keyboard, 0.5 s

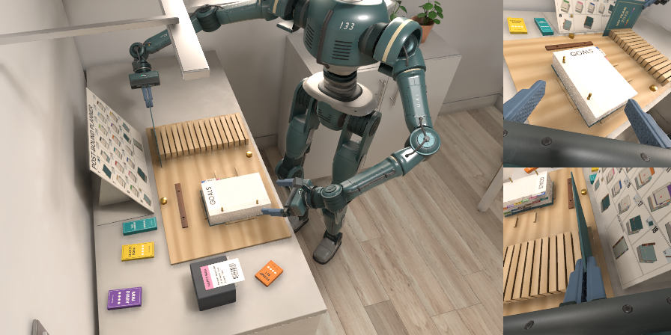R -374 1042 1341, 22 62 -76, -96 0 -27, 3. L 86 1050 889, -79 46 39, 41 -7 91, 110. Base. Camera 1199, 1 72 70, 100 -2 0

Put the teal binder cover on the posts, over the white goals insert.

R> d1 r36 s7 k3 l1 x3
